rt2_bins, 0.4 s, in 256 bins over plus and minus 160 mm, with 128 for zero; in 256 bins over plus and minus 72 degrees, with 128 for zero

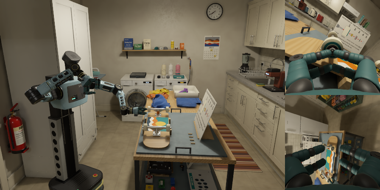R 540 -228 392, 79 0 -61, -57 -36 -74, 30, tips 19 -23 109, 19 23 109, -19 23 109, -19 -23 109. L 633 333 91, 92 39 0, 34 -80 50, 3, tips 19 9 109, 19 -10 109, -19 -6 107, -19 5 108. Base. Camera 1450 -1281 738, -46 85 -26, 88 47 -1

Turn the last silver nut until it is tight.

0 128 128 128 128 128 128 186 128 128 128 128 128 128 128 128 128 128 128 128 130 124 132 91 112 131 219 128 137 130 128 117 131 128 118 131 128 138 131 128 128 128
